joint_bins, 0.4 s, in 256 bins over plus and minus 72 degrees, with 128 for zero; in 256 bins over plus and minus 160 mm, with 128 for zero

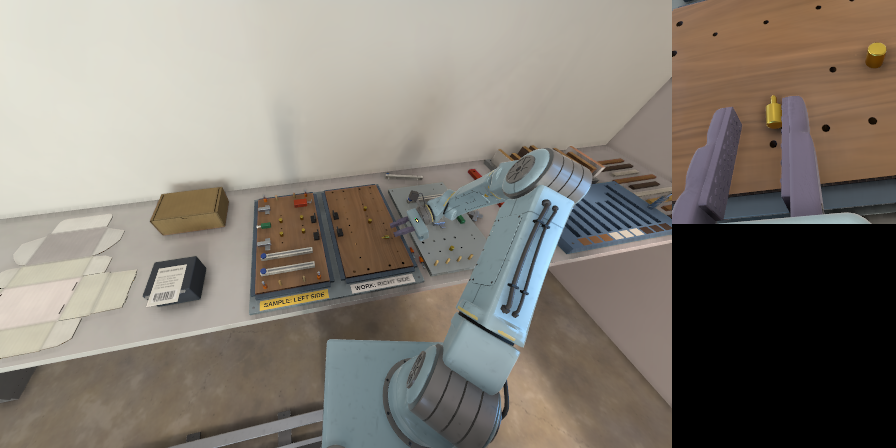R joints 34 56 22 99 16 88 8, 527 4 57, -20 92 -35, 98 21 -1, 27. Torso joints 489. Base. Head 2 49. Camera 17 187 657, 65 2 -76, 3 -100 0

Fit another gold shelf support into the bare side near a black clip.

128 129 128 130 130 125 127 66 128 128 128 128 128 128
